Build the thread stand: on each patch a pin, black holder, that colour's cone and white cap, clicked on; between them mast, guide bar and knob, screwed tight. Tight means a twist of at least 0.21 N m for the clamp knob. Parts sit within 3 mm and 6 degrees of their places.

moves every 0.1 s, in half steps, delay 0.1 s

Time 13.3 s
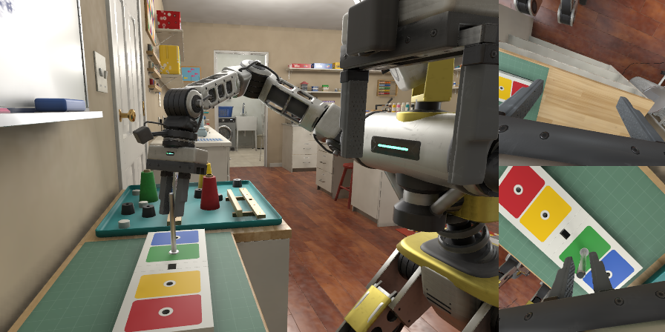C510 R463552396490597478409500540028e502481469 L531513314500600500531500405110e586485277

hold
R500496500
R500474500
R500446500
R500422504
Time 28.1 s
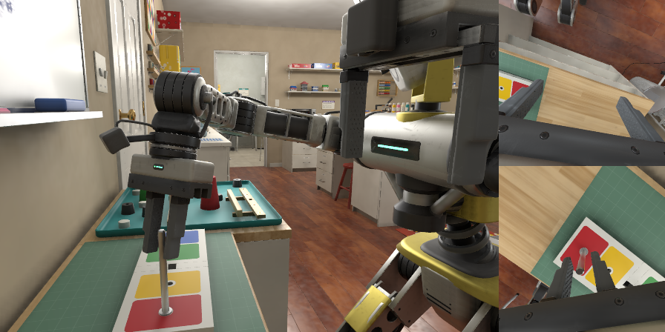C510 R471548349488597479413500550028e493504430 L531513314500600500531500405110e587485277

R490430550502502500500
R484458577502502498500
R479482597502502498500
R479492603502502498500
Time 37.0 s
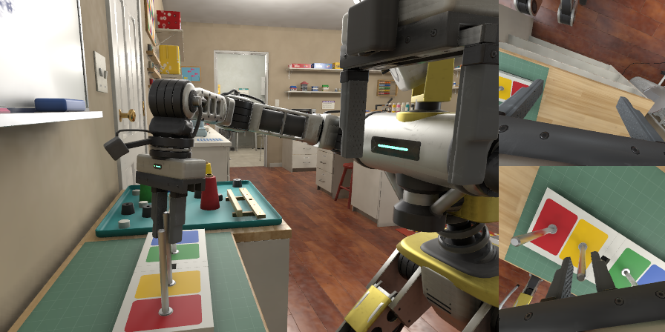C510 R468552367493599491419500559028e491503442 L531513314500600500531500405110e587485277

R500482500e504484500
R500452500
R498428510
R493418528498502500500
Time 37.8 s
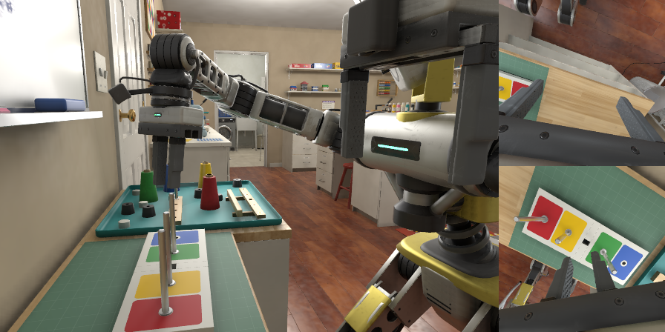C510 R465533382493599491421500561028e493494451 L531513314500600500531500405110e587485277

R477498609500508500500
R477502609500508500500
R479504607500508498500
R479504609502508498500
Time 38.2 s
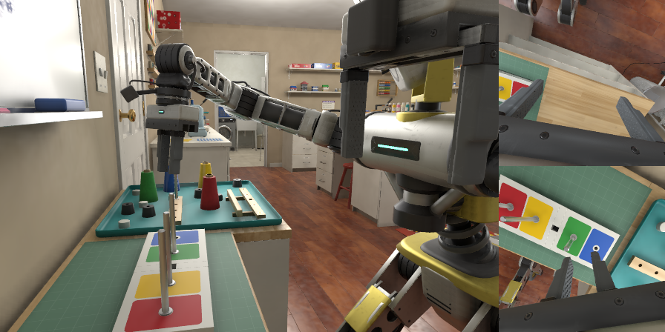C510 R460532406492599491425500566028e496497471 L531513314500600500531500405110e587485277

R477504609502508500500
R477504609500508500500e533508566
R477504607500508500500
R477502607500508500500
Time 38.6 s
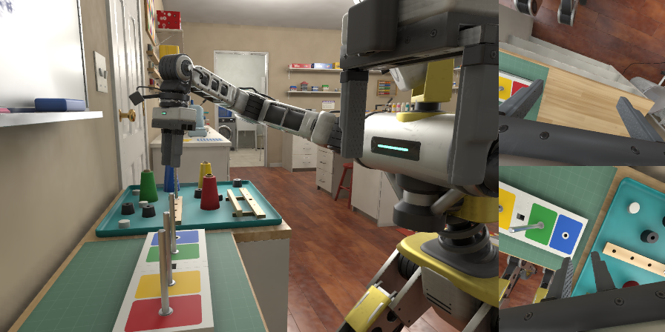C510 R455533430492599491429500571028e502500487 L531513314500600500531500405110e587485277

R477502609502508500500
R479502609502508500500
R479502607500506500500
R479504607500506500500
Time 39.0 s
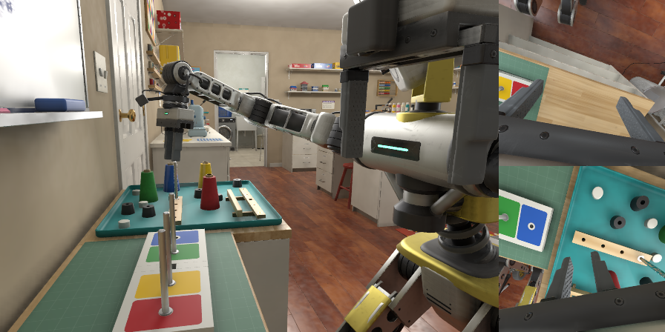C510 R450534453491599492433500575028e509503497 L531513314500600500531500405110e587485277

R477504609502508500500
R477502609500508500500
R477502609500508500500
R479504607502508500500
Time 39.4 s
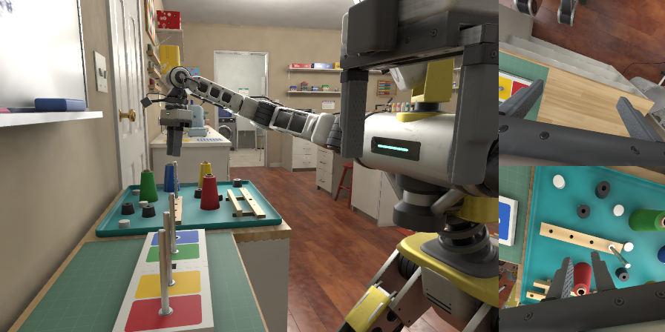C510 R445534477491599492437501578028e514506503 L531513314500600500531500405110e587485277

R482512589502508502500
R487524559
R492526532
R497514512
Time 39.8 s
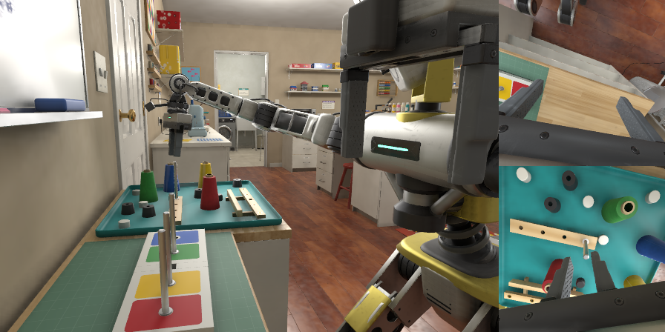C510 R442538494490599493441500581028e515507504 L531513314500600500531500405110e587485277

hold
hold
hold
hold
R500530500e504502506
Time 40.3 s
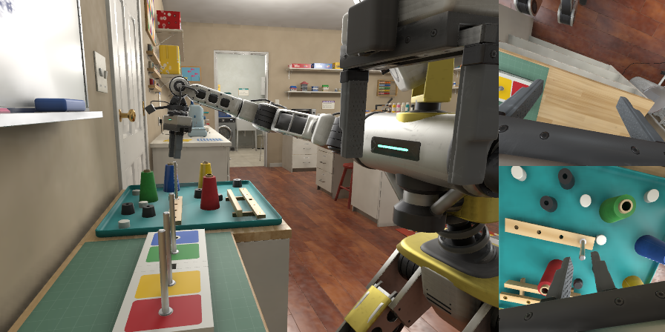C510 R442539495490599493441499581028e515508505 L531513314500600500531500405110e587485277

R500558498
R502562500
R502550500
R500532500
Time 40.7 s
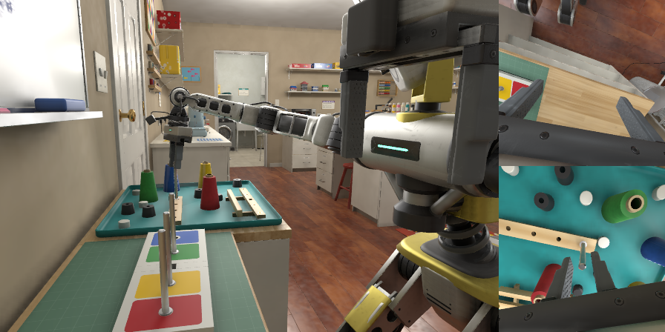C510 R442548495490599493441499581028e517510507 L531513314500600500531500405110e587485277

R500516500
R500506500
hold
hold
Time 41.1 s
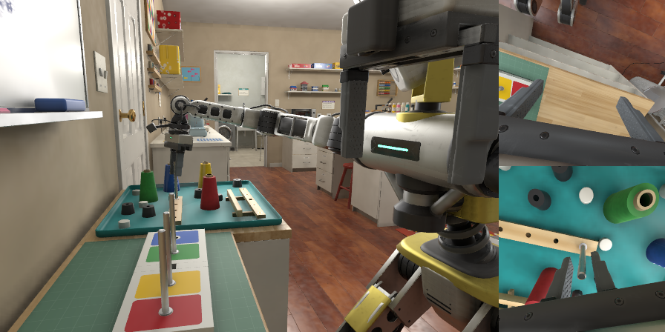C510 R442553495490599493441500581028e518512507 L531513314500600500531500405110e587485277

R500498500500502498472
hold
R500500500500500500500
R500500500
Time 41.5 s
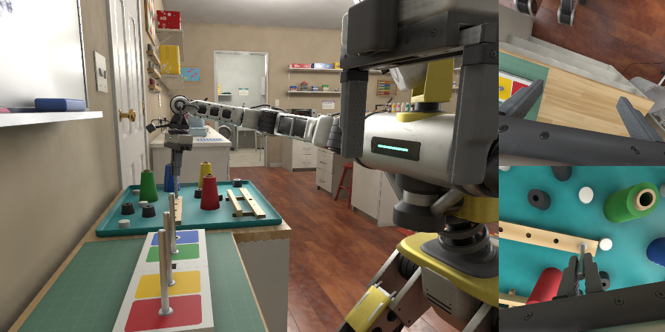C510 R442553495491599493441500581009e518511507 L531513314500600500531500405110e587485277

R500494500
R500468498
R500440490
R508432460
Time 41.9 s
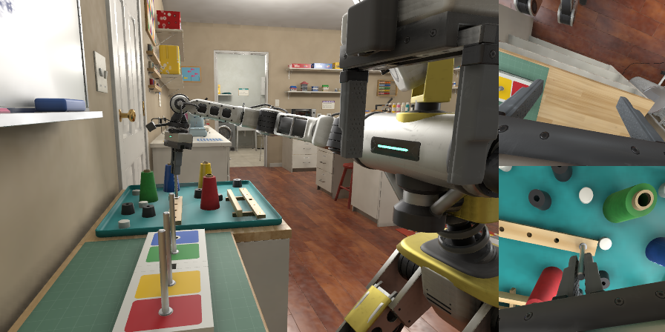C510 R442550495490599493441500581009e517511507 L531513314500600500531500405110e587485277

R515442429
R521464407
R523484397
R523494393e489492487
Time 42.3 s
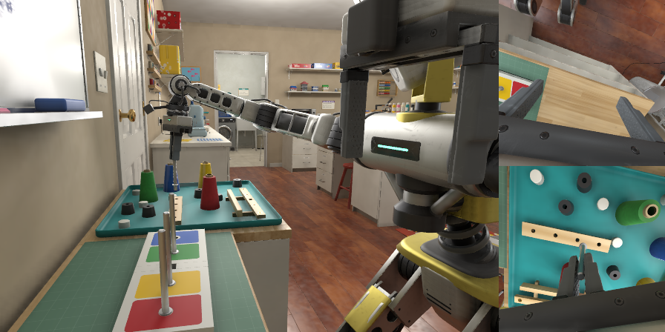C510 R445538481490599493441499581009e516507505 L531513314500600500531500405110e587485277

R523496393e483486481
R523498393e477486475
R523498391e475488471
R523498393
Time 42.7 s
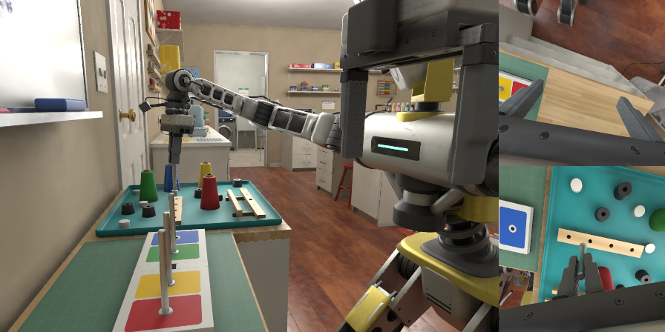C510 R450537458490599494441499581009e512505501 L531513314500600500531500405110e587485277

R525496393
R523498393
R523502393
R523512395
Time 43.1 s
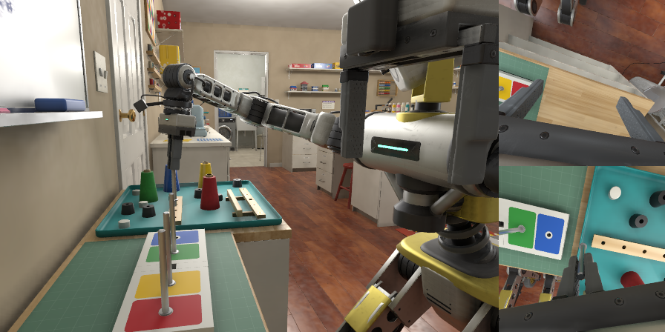C510 R455537434490599494441499581009e505502491 L531513314500600500531500405110e587485277

R521524405
R513538439e483502469
R507546474
R502530494
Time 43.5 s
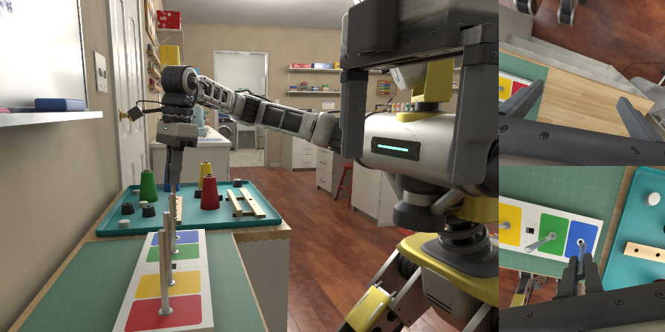C510 R459542415490599494441499581009e498502481 L531513313500600500531500405110e587485277

hold
R500500500
hold
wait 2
R500504500
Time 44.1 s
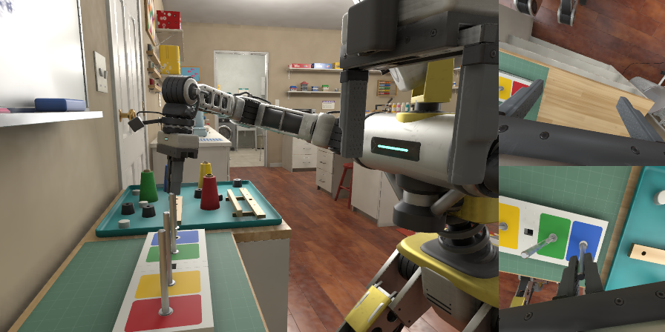C510 R460546414490599493441500581009e498503481 L531513314500600500531500405110e587485277

R500508502
R500510502
R500514500
R500520500
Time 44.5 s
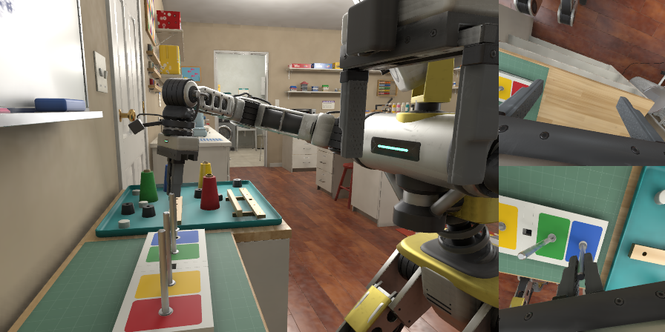C510 R460548414490599493441500581009e498503481 L531513314500600500531500405110e587485277

R500526500
R500516500
hold
R500500500
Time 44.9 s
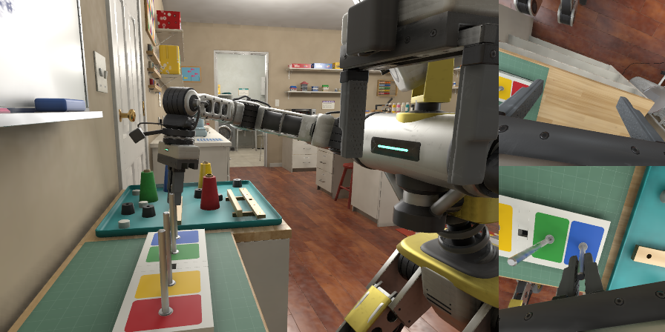C510 R460552414490599493441500581009e498505482 L531513314500600500531500405110e587485277

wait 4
R500502500
hold
hold
R500502500500500500519
hold
hold
hold
